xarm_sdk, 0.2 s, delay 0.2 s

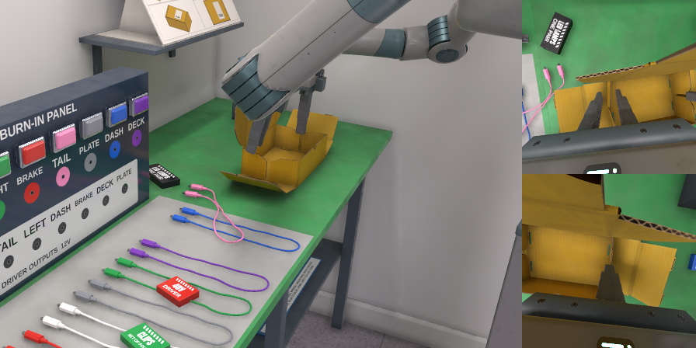R 596 -247 72, 5 1 -100, 21 -98 0, 0. L 584 -4 97, 29 -11 -95, 20 -96 17, 31. Base. Camera -193 1144 629, 50 -77 -40, -82 -57 7
right.set_servo_cartesian([595.9, -246.6, 71.9, 180.0, -3.2, 11.9])
right.set_gripper_position(0)
left.set_servo_cartesian([583.8, -3.7, 96.8, 169.9, -14.9, 14.4])
left.set_gripper_position(205)
base.move(0.0, 0.0, 0.0)

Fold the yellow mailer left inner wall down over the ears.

right.set_servo_cartesian([596.5, -246.6, 65.0, 180.0, -3.2, 11.9])
left.set_servo_cartesian([541.6, 86.3, 119.7, 175.8, -14.8, 12.9])
left.set_gripper_position(364)
base.move(0.1, 0.1, 0.0)
